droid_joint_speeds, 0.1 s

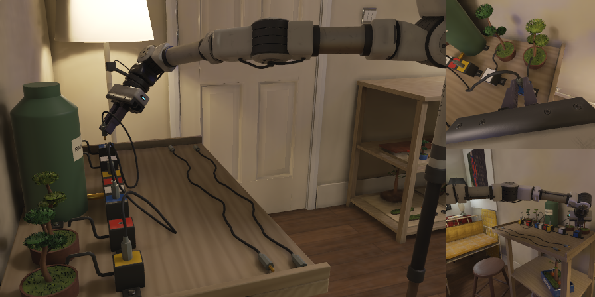R joints -4 91 109 43 -59 -80 -97, 1006 -72 86, 45 55 -71, 77 -63 0, 12. Torso joints 631. Base. Camera 669 924 361, 4 -95 -31, -100 -4 0

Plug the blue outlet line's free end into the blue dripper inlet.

[0.00, 0.00, 0.00, 0.00, 0.00, 0.00, 0.00, 1.00, 0.000, 0.000, 0.000, 0.00]
